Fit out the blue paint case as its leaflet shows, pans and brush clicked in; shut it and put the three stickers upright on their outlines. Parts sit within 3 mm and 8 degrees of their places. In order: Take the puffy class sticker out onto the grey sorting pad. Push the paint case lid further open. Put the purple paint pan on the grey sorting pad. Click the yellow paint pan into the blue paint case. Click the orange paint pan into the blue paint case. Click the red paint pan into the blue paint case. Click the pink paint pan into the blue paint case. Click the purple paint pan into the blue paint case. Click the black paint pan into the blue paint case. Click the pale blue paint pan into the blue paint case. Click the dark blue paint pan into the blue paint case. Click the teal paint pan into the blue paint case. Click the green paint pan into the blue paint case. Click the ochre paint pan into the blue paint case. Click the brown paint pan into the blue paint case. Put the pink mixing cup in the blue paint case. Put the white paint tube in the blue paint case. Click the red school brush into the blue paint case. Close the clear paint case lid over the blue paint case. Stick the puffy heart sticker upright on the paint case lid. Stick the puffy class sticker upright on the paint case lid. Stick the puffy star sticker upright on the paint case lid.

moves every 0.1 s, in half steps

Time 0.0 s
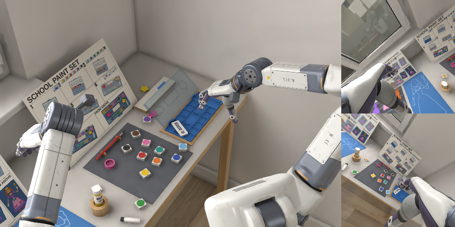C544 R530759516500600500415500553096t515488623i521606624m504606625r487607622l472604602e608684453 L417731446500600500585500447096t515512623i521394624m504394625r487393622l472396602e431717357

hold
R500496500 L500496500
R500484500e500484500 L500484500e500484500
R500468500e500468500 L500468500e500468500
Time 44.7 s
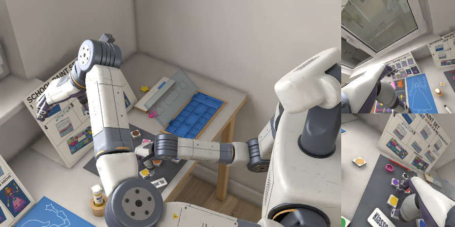C544 R470825513500600500437500578041t515518624i523575626m506575625r490540566l478539560e566798506 L433703456500600500598500480096t515512623i521394624m504394625r487393622l472396602e478689377

R498524498
hold
R500504502
R500500502
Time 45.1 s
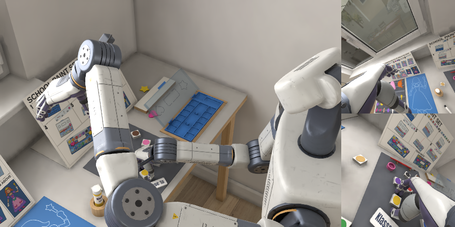C544 R470828513500600500438500578041t515518624i523575626m506575625r490540566l478539560e566798505 L433703456500600500598500480096t515512623i521394624m504394625r487393622l472396602e478689377

hold
Rt500506500i500494500m500495500
hold
Rt500505500i500493500m500495500
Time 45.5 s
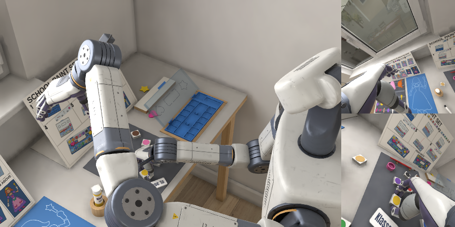C544 R470828513500600500438500578032t515523624i523570626m506571625r490540566l478539560e566798505 L433703456500600500598500480096t515512623i521394624m504394625r487393622l472396602e478689377

Rt500504500i500493500m500495500
Rt500504500i500493500m500495500
Rt500499500i500498499m500495500
Rt500502500i500496499m500499500
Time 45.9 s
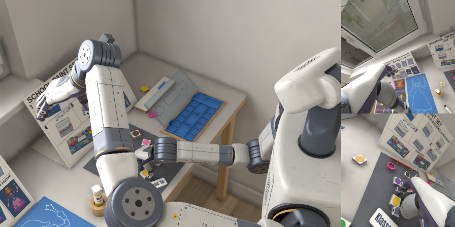C544 R470828513500600500438500578028t515523625i524566626m506566626r490540566l478539560e566798505 L433703456500600500598500480096t515512623i521394624m504394625r487393622l472396602e478689377

Rt501510497i499494498m500497498r500500499l501500499
Rt501519495i499491497m500495497r500500497l501500497
Rt502522494i498489497m500492497
R500498500r500500497l501500497
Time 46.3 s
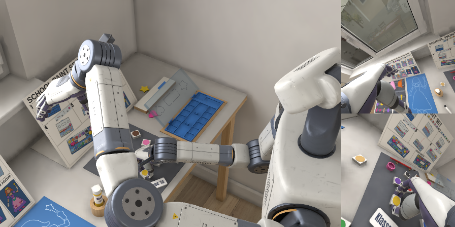C544 R470828513500600500438500578025t515526624i524565626m506566625r490540563l479539557e566798505 L433703456500600500598500480096t515512623i521394624m504394625r487393622l472396602e478689377

R500486502r500500497
R504472507500496500500i499488497r500500497l500500498
R513468530500488500500r500500497l500500498e514490538
R522472555500482500500e531484559
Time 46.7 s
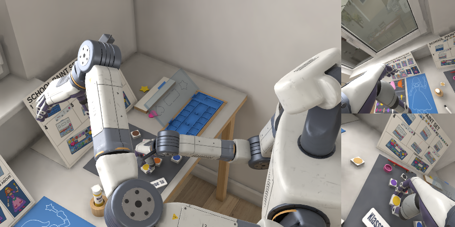C544 R472823517500600500433499575025t515526624i524565626m507566625r490540560l479539554e567797509 L433703455500600500598500480096t515512623i521394624m504394625r487393622l472396602e478689377

R531482577500476500500i498488496r500501497l500501498
R537492586500472500500
R538494590500472502500
R538494590503474503500r499501498l500501498
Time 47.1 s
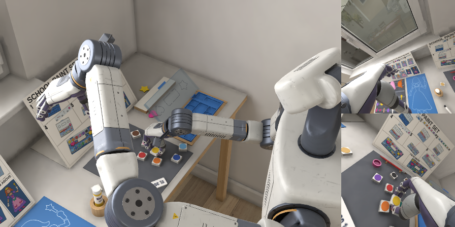C544 R479821535499600501420499560025t515526624i524565626m507566625r490541557l479541553e579792523 L433703456500600500598500480096t515512623i521394624m504394625r487393622l472396602e478689377

R538496592508480507500
R540498590513486512500
R542496587518492519500t503520494r500502499
R541496583523498522500
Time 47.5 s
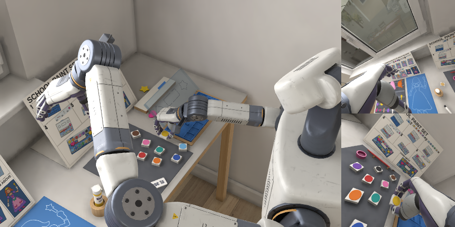C544 R488820555489599511416484551025t515526624i524565626m507566625r490543556l478541551e595784533 L433703456500600500598500480096t515512623i521394624m504394625r487393622l472396602e478689377

R537500574523502522500
R531506565521502520500
R522516546514502515500
R515522530508502510500
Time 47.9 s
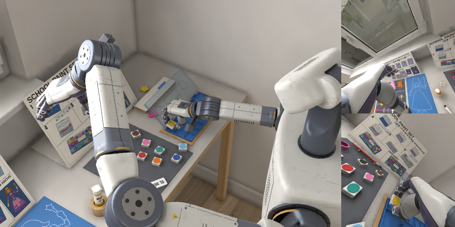C544 R493821567476594524419467549024t515526624i524565626m507566625r490543556l478541551e605783530 L433703456500600500598500480096t515512623i521394624m504394625r487393622l472396602e478689377

R507516513
R503506503502500502500
hold
hold
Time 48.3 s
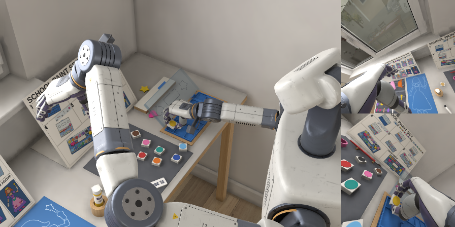C544 R494823569475594525420465549024t515526624i524565626m507566625r490543556l478541551e607784528 L433703456500600500598500480096t515512623i521394624m504394625r487393622l472396602e478689377

R498506500500506500500
R498512498500510500500
R498516498
R498512498t504520495
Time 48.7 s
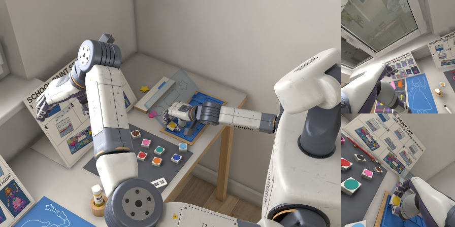C544 R493825569476594526422466552024t515526624i524565626m507566625r490543556l478541551e605786525 L433703456500600500598500480096t515512623i521394624m504394625r487393622l472396602e478689377

R500508498
R502504498498502500500
R502502498
R499500496
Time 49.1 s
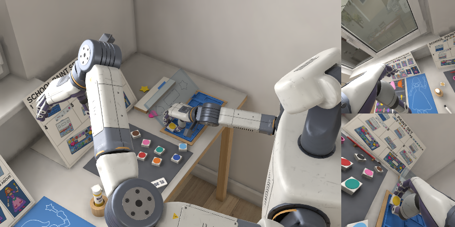C544 R493826568476594526423466553024t516526624i524565626m507566625r490543556l478541551e605787524 L433703456500600500598500480096t515512623i521394624m504394625r487393622l472396602e478689377

hold
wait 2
Rt502510498i499494499m499496499
Rt500499500i500499500m500499500
Rt500498500i500502500m500502500
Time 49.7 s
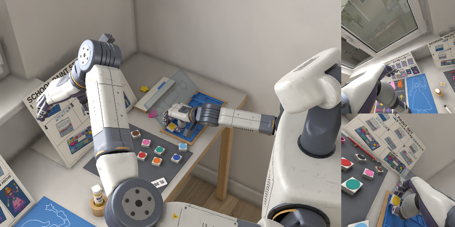C544 R493826568476594526423466553026t515525625i524566626m506567625r490543556l478541551e605787524 L433703456500600500598500480096t515512623i521394624m504394625r487393622l472396602e478689377

Rt500496500i500504500m500504500
Rt500492499i500511499m500509499r500499502l500499501
Rt500491500m500508500r500496503l501497503
Rt500492500i500505499m500504500r500499505l500498505
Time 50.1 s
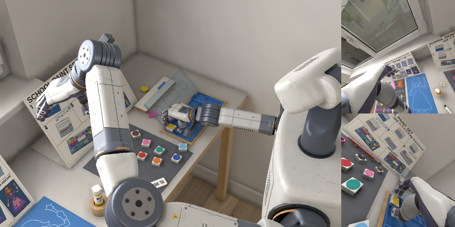C544 R493826568476594526423466553040t515520624i524575625m506575625r490541557l478540552e605787524 L433703456500600500598500480096t515512623i521394624m504394625r487393622l472396602e478689377

Rt500493500r500499504
R504502499495498495500r500501505l500500502e503484522
R508498498487496486500i500499500l501500502
R512494497481494480500t500496501r500500503
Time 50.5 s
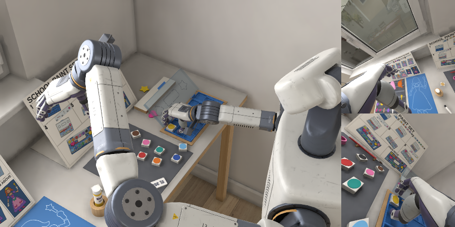C544 R494826567480596521420472554046t515515624i524576625m506575625r490541563l478539556e605784529 L433703456500600500598500480096t515512623i521394624m504394625r487393622l472396602e478689377

R512492497477494478500t500501501l501500502
R512492497476494476500t500504500r500500502l500500502
R512492497476494476500t500505500r500499501
R510498498482494481500r500499501l500500501
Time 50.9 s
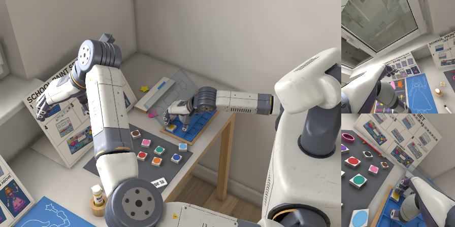C544 R497824566496600504415495553043t515517624i524575625m506575625r490541566l479539559e602774540 L433703456500600500598500480096t515512623i521394624m504394625r487393622l472396602e478689377

R504508499
R502518500498500498500
R502524498
R504526499i500501501
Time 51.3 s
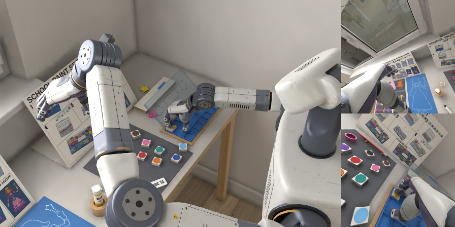C544 R498825566499600501415498552040t515518624i524574625m506574624r490540566l479539559e601773542 L434702455500600500598500480096t515512623i521394624m504394625r487393622l472396602e478689377

R504526499i500502501
hold
Ri500503501m500503502
Ri500504501
R503510497m500504502
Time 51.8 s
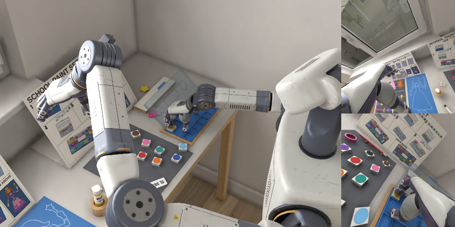C544 R498825566497600501415497552040t515518624i524573625m506574624r490540566l479539559e602774541 L434702455500600500598500480096t515512623i521394624m504394625r487393622l472396602e478689377

R501486494497498495500i500505501
R491466477497494497500i500504501
R475454450500490498500i500500501m501500500
R467464425500488498500i500498500m500499499
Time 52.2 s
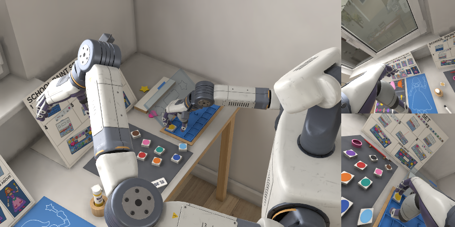C544 R496820560500600500412500548044t515518624i524578626m506577626r490540566l479539559e600772543 L433703456500600500598500480096t515512623i521394624m504394625r487393622l472396602e478689377

R461482414500486500500m500498499
R458498411500486500500
R456502409500486500500
R458502413500486500500
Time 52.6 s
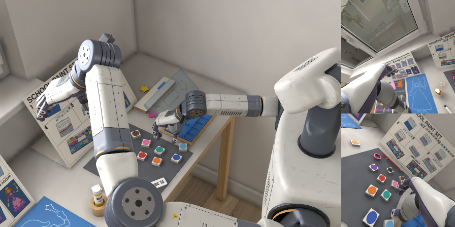C544 R487818542500600500408500539042t515518624i524576626m506575625r490540566l479539559e592778540 L433703456500600500598500480096t515512623i521394624m504394625r487393622l472396602e478689377

R463506416498486500500
R471516433498488500500
R481526459500492500500
R492526481
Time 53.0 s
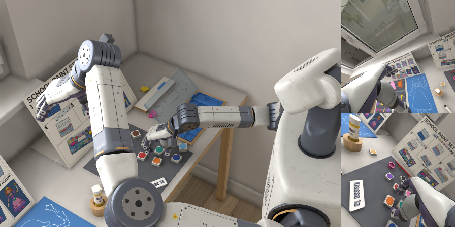C544 R481821528500600500405500532042t515518624i524576626m506575625r490540566l479539559e585783535 L433703456500600500598500480096t515512623i521394624m504394625r487393622l472396602e478689377

R496514493
hold
hold
hold
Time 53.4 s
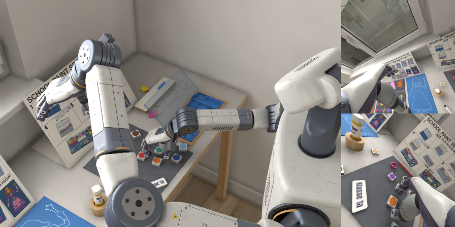C544 R480822527500600500405500531042t515518624i524576626m506575625r490540566l479539559e585784534 L433703456500600500598500480096t515512623i521394624m504394625r487393622l472396602e478689377

R500512502
R500524502500502500500
R500528500
R500522500
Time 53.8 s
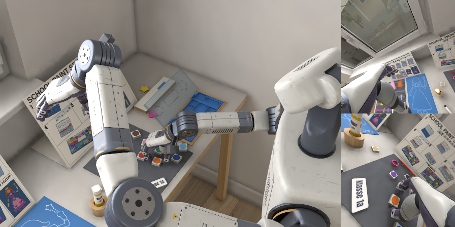C544 R480827527500600500405500532042t515518624i524576626m506575625r490540566l479539559e585785533 L433703456500600500598500480096t515512623i521394624m504394625r487393622l472396602e478689377

R500514500
hold
R500500500
hold
Rt500505500i500493500m500495500
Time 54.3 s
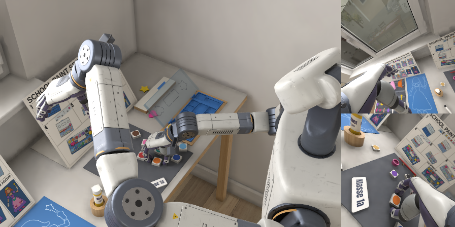C544 R480828527500600500405500532042t515519624i524575626m506575625r490540566l479539559e585785533 L433703456500600500598500480096t515512623i521394624m504394625r487393622l472396602e478689377

hold
Rt500505500i500493499m500495500
Rt500504500i500493499m500495500
Rt500504500i500494500m500495500
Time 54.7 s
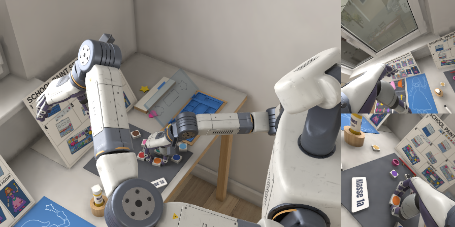C544 R480828527500600500405500532028t515524625i524566625m506568625r490540566l479539559e585785533 L433703456500600500598500480096t515512623i521394624m504394625r487393622l472396602e478689377

Rt500499500i500501500m500495500
Rt500502500i500499500m500499500
Rt501510498i499495499m500497499r500500499
Rt501518495i499491498m500494497r500500497l501501498
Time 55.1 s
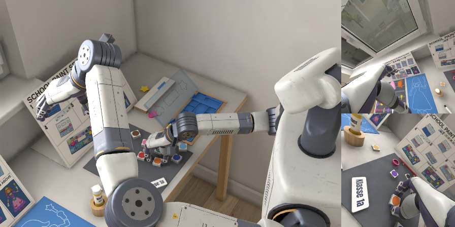C544 R480828527500600500405500532026t515525625i524565626m506566626r490540565l479539559e585785533 L433703456500600500598500480096t515512623i521394624m504394625r487393622l472396602e478689377

Rt502522494i499490497m500491496
R500498500t502520494r500500497l501500497
R501486504t502520494i498489496m499490496r500500497l500500498
R505472511500504502500i498489497r500500497l500500498
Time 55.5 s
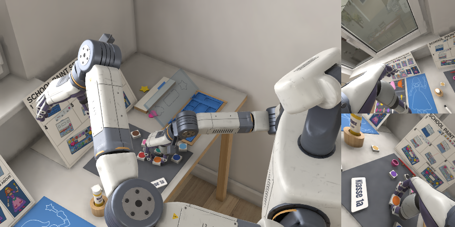C544 R480826528500600500405500532024t515526624i524565625m506566625r490540561l479539556e585785533 L433703456500600500598500480096t515512623i521394624m504394625r487393622l472396602e478689377

R511468532500510502500r500500497l500500498
R521472557500516500500
R528482580500520500500r500501497l500501498
R532490591502522502500
